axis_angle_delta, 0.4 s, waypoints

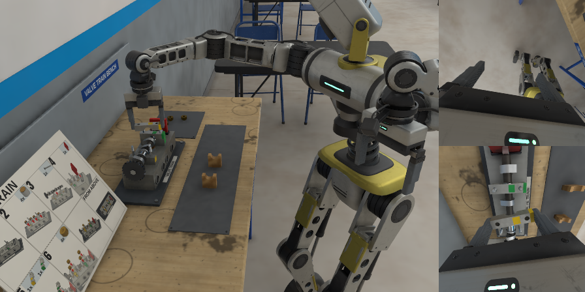R 529 -379 169, 0 0 -100, -91 42 0, 83. L 257 311 292, 0 0 -100, 0 -100 0, 110. Base. Camera 833 748 745, -38 -77 -50, -89 46 -4

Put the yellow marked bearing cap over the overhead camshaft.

right position: 4.5 5.2 -0.4; rotation: -0.01 -0.02 -1.00 10.3; gripper: 7.0
left position: 0.0 0.0 0.0; rotation: -0.92 0.35 0.16 0.1
base: 0.0 0.0 0.0
